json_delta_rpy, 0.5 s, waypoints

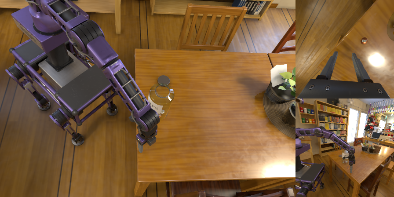R 715 -67 727, 10 -2 -100, 14 99 -1, 47. Camera 864 -363 1717, -27 42 -87, 73 67 10

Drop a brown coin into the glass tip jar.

{"arm": {"position": {"x": -34.9, "y": 65.3, "z": -0.8}}}
